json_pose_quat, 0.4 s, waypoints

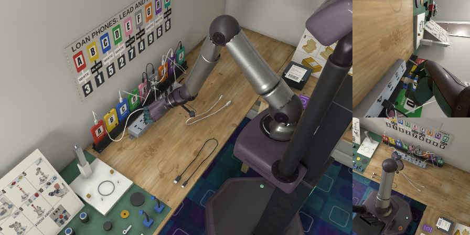R 563 223 92, 79 7 -61, -16 98 -9, 4, tips 18 33 106, 18 59 108, 7 45 64, -10 43 57, -22 42 52. Base. Camera -175 811 1168, 45 -47 -76, -72 -69 0
{"arm": {"position": [0.563, 0.223, 0.092], "rotation": [0.440, -0.093, 0.893, -0.006], "gripper": 0.004, "thumb": [0.018, 0.033, 0.106], "index": [0.018, 0.059, 0.108], "middle": [0.007, 0.045, 0.064], "ring": [-0.010, 0.043, 0.057], "little": [-0.022, 0.042, 0.052]}, "base": [0.000, 0.000, 0.000]}

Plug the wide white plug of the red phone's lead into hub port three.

{"arm": {"position": [0.603, 0.208, 0.070], "rotation": [0.503, -0.133, 0.853, -0.051], "gripper": 0.000, "thumb": [0.018, 0.037, 0.104], "index": [0.019, 0.053, 0.105], "middle": [0.007, 0.045, 0.063], "ring": [-0.011, 0.043, 0.056]}}
